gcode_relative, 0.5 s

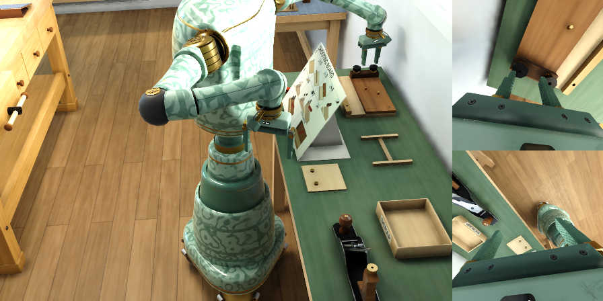R 329 -380 298, -1 0 -100, -99 -15 1, 110. L 360 642 100, 0 0 -100, -75 -66 0, 48. Base. Camera 796 -1442 1157, -40 70 -59, 88 46 -4

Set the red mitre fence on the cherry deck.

T2 G91 G1 X-101.9 Y-38.3 Z7.8 A0.0 B-0.1 C20.4 S84.4
